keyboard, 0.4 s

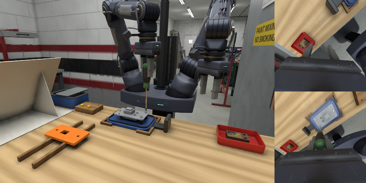R 40 103 619, 1 100 1, -57 0 82, 29. L 267 166 555, 0 100 0, -27 0 96, 52. Base. Camera 1198, 0 28 96, 100 -1 0

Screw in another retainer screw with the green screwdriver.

R> a1 q49 x29
